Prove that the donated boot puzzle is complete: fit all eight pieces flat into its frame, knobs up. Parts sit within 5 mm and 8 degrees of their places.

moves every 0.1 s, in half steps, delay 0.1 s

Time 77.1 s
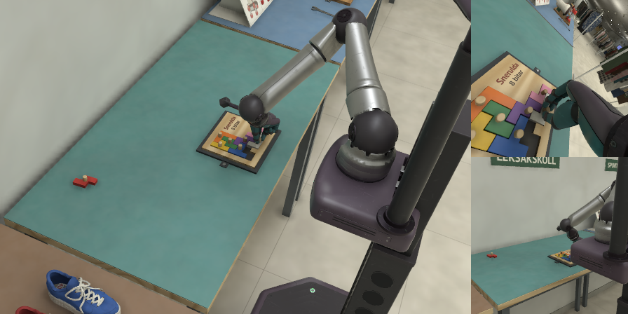C544 R552806593505600500546497589006t515536624i524556626m507558626r490541563l479540557e601703601

R502496499t500496500i500504500m500505500
R502482499t500495500i500505499m500506500
R499464496t500497500i500505500r500500501
R486452490500494500500l500500501e502472492
R465450483498488501500t500499500r500500502l500500502e489474490
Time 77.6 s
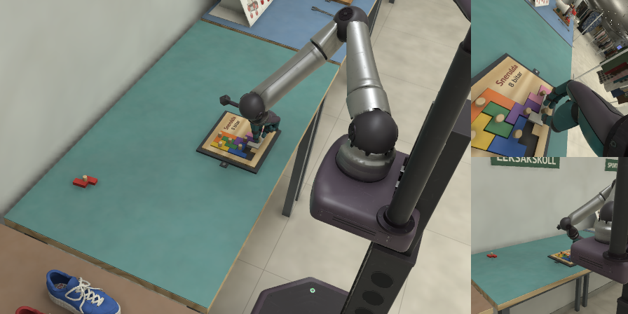C544 R551803593505600500546497589017t515531624i524562625m507563626r490541563l479540557e601701601

R433458470498476501500e462484489
R403466458498468501500r500499501l500499501e435492488
R378476446498458501500r500499501e410504483
R360484436498452501500e399512480
R352492432497448502500e391518473
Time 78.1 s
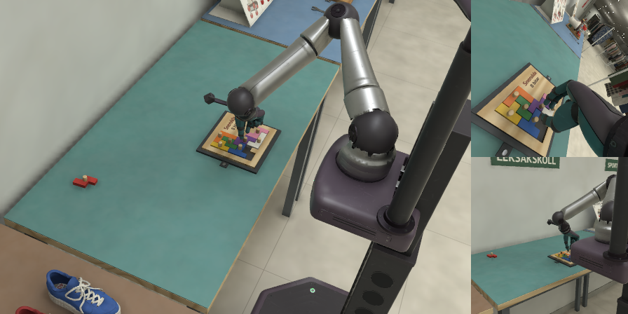C544 R535795587505600500528499596018t515530624i524563626m507564626r490540566l479539559e593698599

R347496431497448502500e395520471
R347496431498448504500e399518466
R347498431498448504500e400522460
R347498431498446504500e405524457
R348498432498446504500e411526456
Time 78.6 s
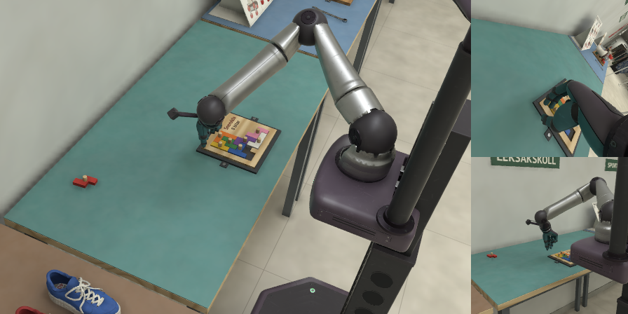C544 R504795573504600500493501600018t515530624i524563626m507564626r490540566l479539559e572702593

R348498432499446503500e413528452
R348498432499448503500e419528450
R346498433501448504500e422530446
R346498433498448504500e424532442
R346498433499446506500e427534440
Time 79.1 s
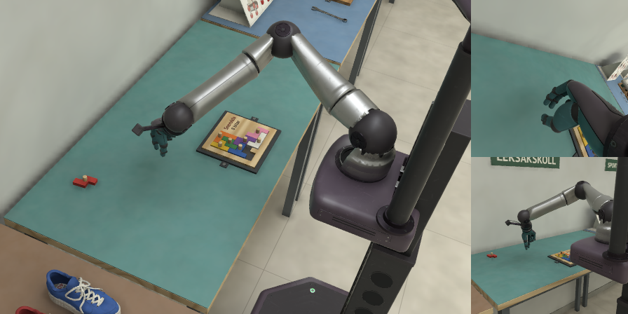C544 R474795560503600500458501591018t515530624i524563626m507564626r490540566l479539559e555707583

R346500433498446504500e429540436
R346506433499446506500e431546431
R347516435499448506500e431558424
R358522440501452504500e435564419
R375528448501456504500
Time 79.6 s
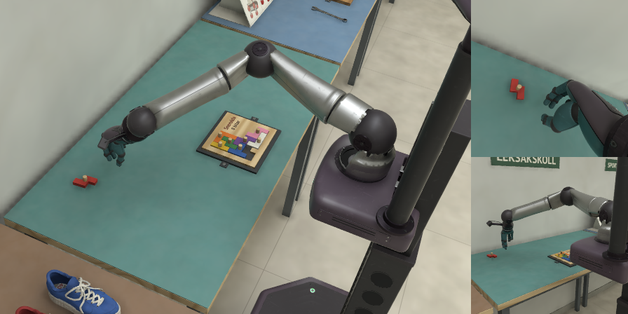C544 R443796546502600500428502569018t515530624i524563626m507564626r490540566l479539559e540715569

R404528460501466504500
R432528473501474504500
R461520485
hold
hold
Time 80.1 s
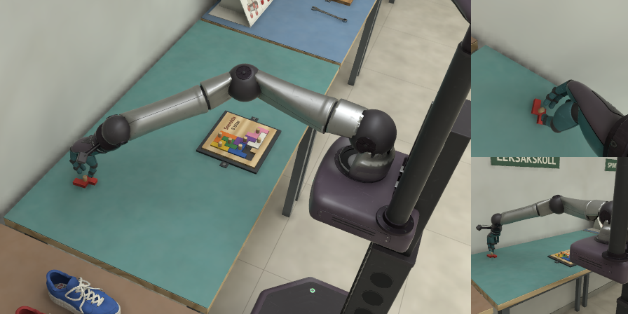C544 R426802539501600500415500553018t515530624i524563626m507564626r490540566l479539559e531725556

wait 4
R502498503
hold
hold
hold
R504504502
R502512503
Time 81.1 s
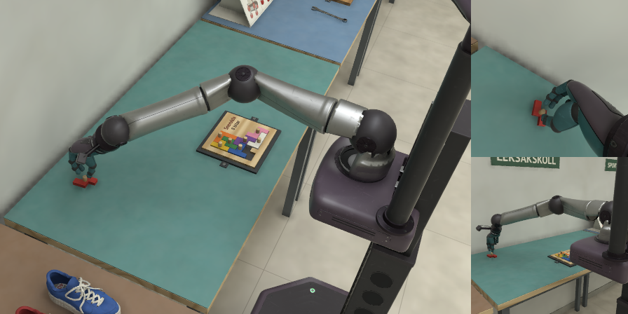C544 R425802539500600500415500553018t515530624i524563626m507564626r490540566l479539559e531726555

R502520503
R501524502t500504500i500494500m500494500
R503522501
R504518499t500504500i500494499m500494499
Rt500504500i500494499m500494499
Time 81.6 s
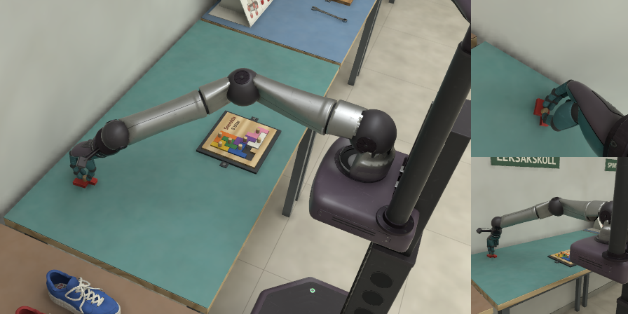C544 R425806539500600500415500553010t515534624i524558626m507559626r490540566l479539559e531728555

Rt500504500i500495500m500494500
Rt501500500i499500500m499500500
R502498499t501503499i499500499m499500499r500500499
R502488499r500500498l500501498
R506474501t500503499
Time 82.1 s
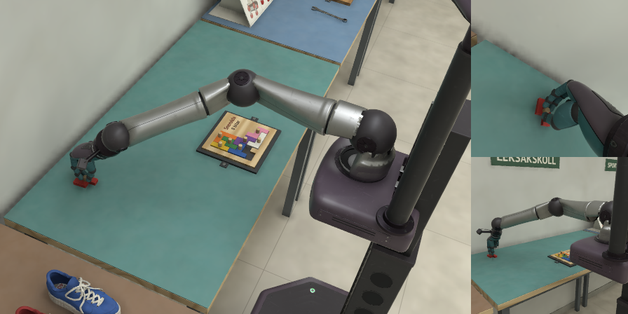C544 R425807539500600500415500553006t515535624i523556625m506556625r490540565l479539559e531728555

R520456508500506500500r500501498
R541446516500516500500e520464537
R575444527500530500500l501500499e531448554
R603448537500542500500e544442567
R632458548500552500500e552436571
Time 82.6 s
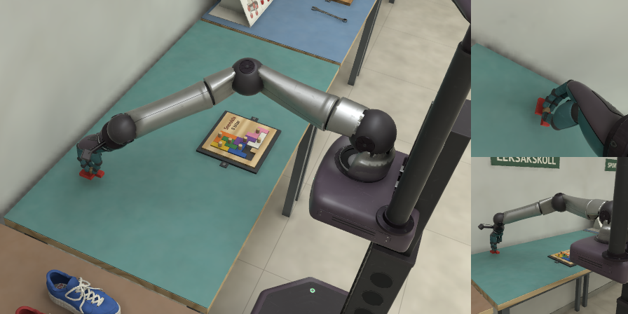C544 R432799541500600500421500561006t515535624i523557625m506556625r490541563l479540557e533722559

R649468553499560498500e559440571
R662478557499564498500e562446569
R665486559499566498500e564456565
R668492559499568498500e563464559
R668496559501568497500e562472555
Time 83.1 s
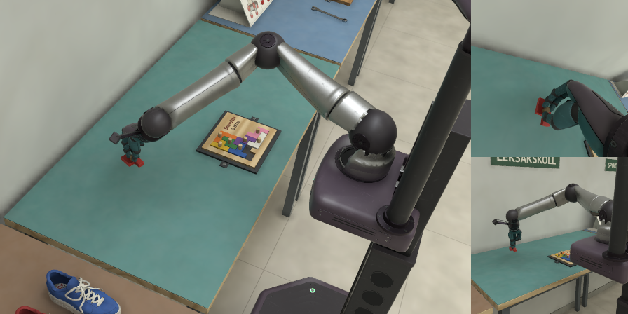C544 R461794552499600500451500587006t515535624i523557625m506556625r491541563l479540557e545710574

R667498558501568497500e567474554
R667498558501568497500t499501500e567480552
R667498558501568497500e572484551
R667500558501568497500e580484553
R667502558499568498500t500502499e586488551
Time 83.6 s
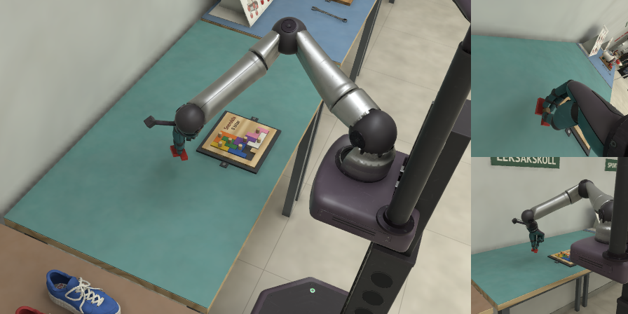C544 R493793563499600500495500600006t514535624i523556625m506556625r491541563l479540557e559705585

R666504556499568498500e593490551
R666506556499568498500e598494548
R663510556501568497500e601496544
R654512552501562497500e599498538
R638516546501556497500e596500533
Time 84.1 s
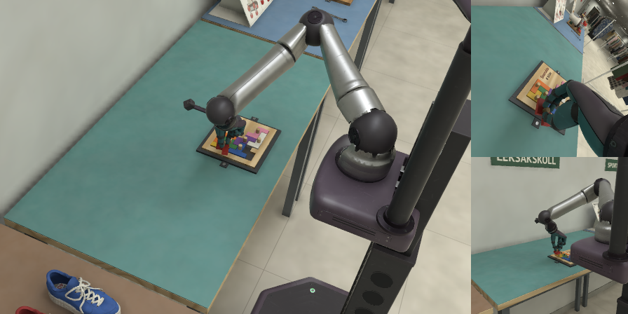C544 R526794575499600500540500592006t514535624i523556625m506556625r491541563l479540557e577703595

R607516535499544498500
R575516523499532498500
R541510511
R519506504
hold
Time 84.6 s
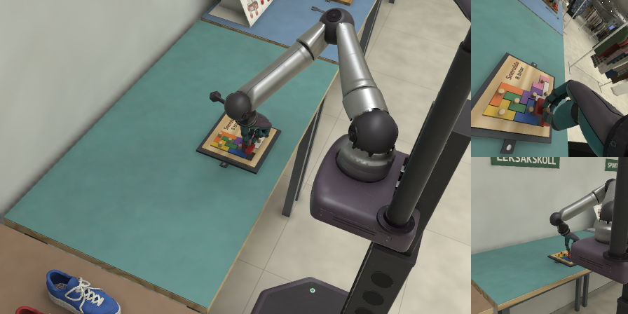C544 R543797581500600500562500579006t514535624i523556625m506556625r491541563l479540557e592703600

R504500499
hold
hold
hold
hold
R501500497
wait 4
R502504499502500499500
R502508499501500497500
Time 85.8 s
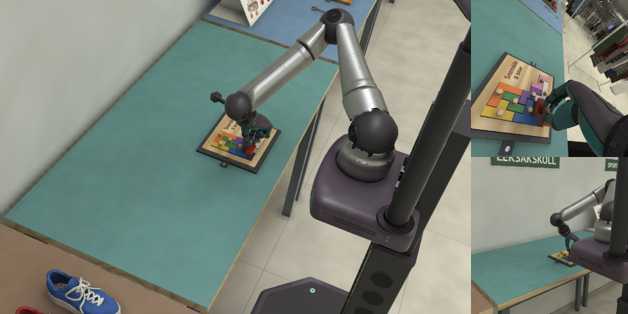C544 R543798581500600500562500578006t514535624i523556625m506556625r491541563l479540557e592703600

R502512499501500494500
R501514497501500494500
R501514497
R501514497
R502514499502500499500
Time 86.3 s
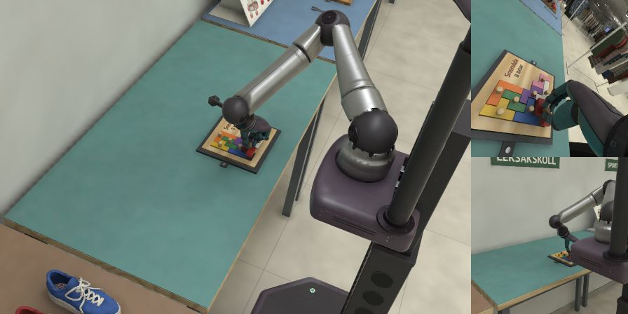C544 R543800581503600501562498578006t514535624i523556625m506556625r491541563l479540557e589705600

R502514499e495518503
R502514499e494514502
R500514500e498516504
R500512500
R502512499
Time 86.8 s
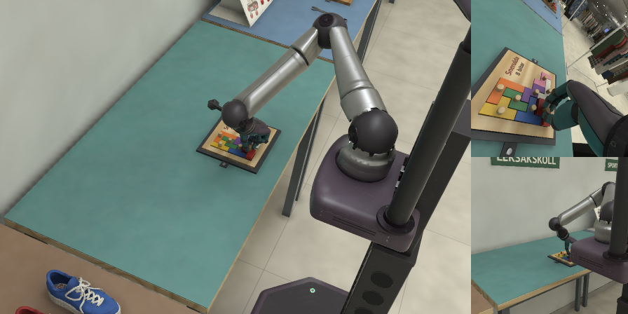C544 R543803581504600501562497578006t514535624i523556625m506556625r491541563l479540557e588707600

R502510499
R503508498
R502506499
R502506499
hold
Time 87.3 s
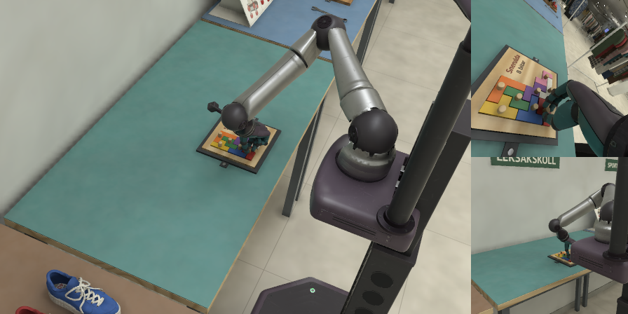C544 R544805581504600501562497578006t514535624i523556625m506556625r491541563l479540557e587709600

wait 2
R502500499t500501500
hold
Rt500499500i500501500m500501500
R502496499t500497500i500504500m500504500
R502482499t500496500i500505500m500505500
R502466499t500499500i500501500m500502500
R502442499t500489500i500512500m500512500r500500502l500500501e516462495
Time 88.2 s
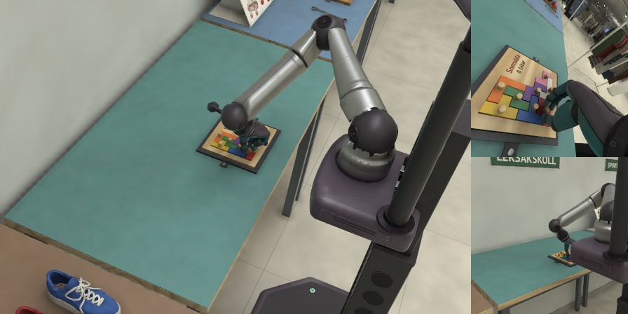C544 R543805581504600501562497578013t514532624i523560625m506560625r491541563l479540557e587709600

R502424499t501482500i500520500m500520500l500500502e515436486
R502402499e517410475
R502390499r499499501e518384462
R502386499r500499501l500499501e521378452
R502392499
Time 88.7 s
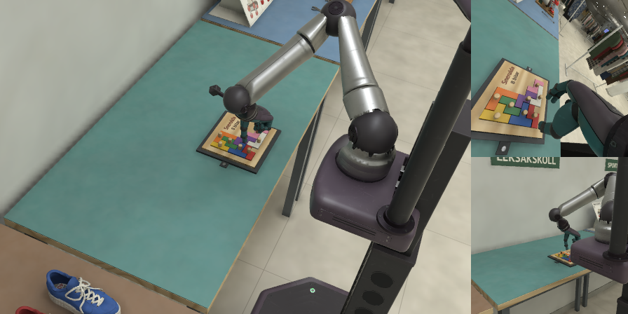C544 R543788581503600501562497578050t515514624i523580625m506580625r490540565l479540559e591695597

R503414498r500500501
R501438497e515442468
R502464499
hold
hold
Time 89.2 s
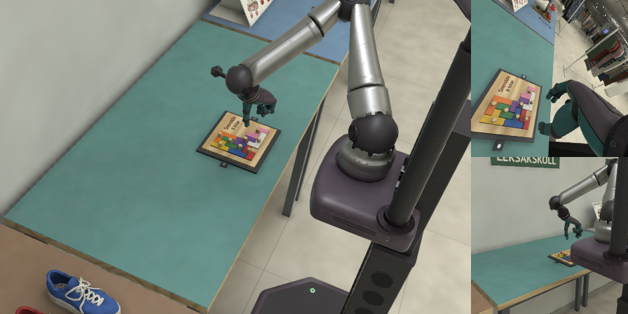C544 R543774581503600501562497578052t515513624i523580625m506580625r490540566l479539559e595679589

hold
hold
hold
hold
hold
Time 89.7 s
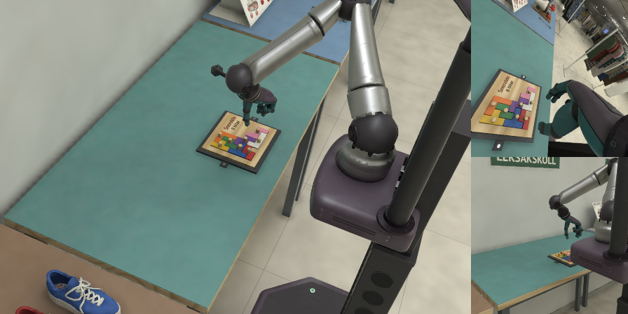C544 R544773581504600501562497578052t515513624i523580625m506580625r490540566l479539559e595678589

hold
hold
hold
hold
hold
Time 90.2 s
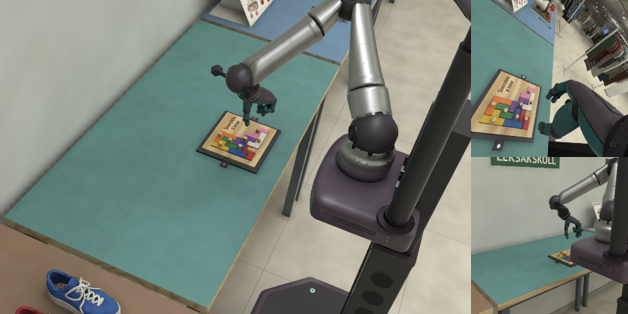C544 R544773581504600501562497578052t515513624i523580625m506580625r490540566l479539559e595678589

done
